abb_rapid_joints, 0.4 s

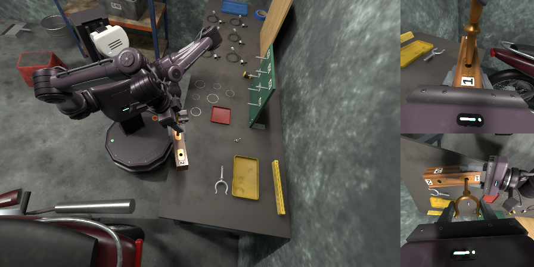R joints 153 4 -112 64 -73 65 97, 477 59 238, 17 38 -91, -91 42 0, 59. L joints -28 130 65 139 -48 -20 -24, 479 55 107, 84 -40 -37, -43 -90 0, 45. Torso joints 385. Camera 797 -150 836, -34 36 -87, 60 80 9
T_ROB_R: MoveAbsJ [153.2,4.4,-111.7,63.5,-73.4,64.9,97.0], vmax, fine, tool0;
T_ROB_R: g_MoveTo 59.2;
T_ROB_L: MoveAbsJ [-28.4,129.5,65.5,139.3,-47.8,-19.5,-23.5], vmax, fine, tool0;
T_ROB_L: g_MoveTo 45.0;
Set_torso [385.5];

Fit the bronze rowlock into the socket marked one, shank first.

T_ROB_R: MoveAbsJ [151.5,7.8,-107.7,67.4,-72.8,60.5,99.5], vmax, fine, tool0;
T_ROB_R: g_MoveTo 49.5;
T_ROB_L: MoveAbsJ [-28.3,129.3,65.5,139.5,-47.7,-20.0,-23.6], vmax, fine, tool0;
T_ROB_L: g_MoveTo 34.9;
